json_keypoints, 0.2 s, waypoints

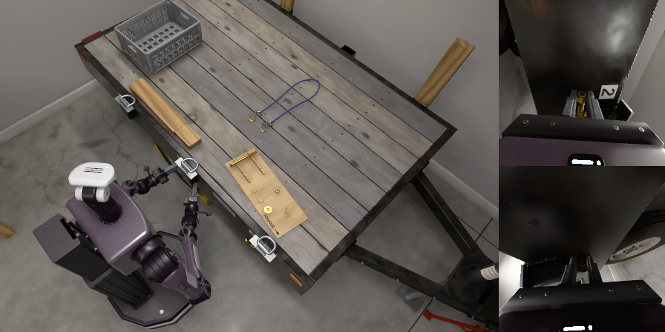R 438 109 636, 70 70 -14, -19 -1 -98, 18. L 439 273 634, 96 -19 18, -19 -1 98, 18. Base. Camera 80 -594 2246, 36 33 -88, 73 -68 4
{"right": {"points": [354.0, 24.7, 653.2, 441.7, 108.8, 655.2, 434.4, 108.5, 617.5]}, "left": {"points": [323.7, 296.0, 612.1, 435.9, 273.1, 652.6, 443.0, 273.3, 615.1]}, "base": [0.0, 0.0, 0.000]}

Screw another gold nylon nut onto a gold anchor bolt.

{"right": {"points": [359.8, 26.0, 669.7, 442.7, 110.3, 646.5, 434.9, 110.3, 627.7]}, "left": {"points": [334.8, 295.9, 578.4, 435.0, 272.3, 640.8, 444.2, 272.3, 622.9]}, "base": [0.1, 0.0, 0.000]}
